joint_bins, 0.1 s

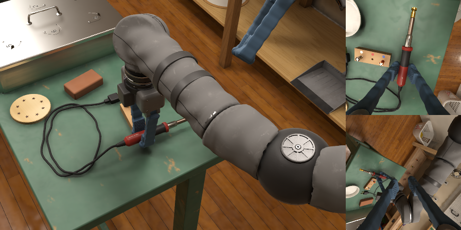R joints 91 35 -72 113 107 -75 92, 522 39 1155, 31 63 -71, -27 77 57, 24. L joints 81 7 -79 45 -139 111 49, 691 86 916, 0 0 -100, -75 67 0, 20. Camera 451 641 1627, 21 -65 -73, -94 -34 4

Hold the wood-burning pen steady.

127 126 127 127 126 129 128 50 127 139 135 138 136 133 130 1
